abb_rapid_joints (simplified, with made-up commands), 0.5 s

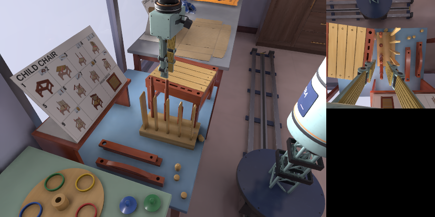R joints -8 40 117 -2 23 18, 702 88 346, 0 -1 -100, 15 99 -1, 38. Torso joints 226. Base. Camera 479 778 819, 24 -68 -70, -94 -33 0
MoveAbsJ [-7.7,40.3,116.8,-1.7,23.1,17.9], v10, fine, tool0;
g_MoveTo 37.8;
Set_torso [226.0];
Set_base [0.0,0.0,0.0];

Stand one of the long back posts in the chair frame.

MoveAbsJ [-7.7,41.1,116.9,-0.2,22.3,16.4], v20, fine, tool0;
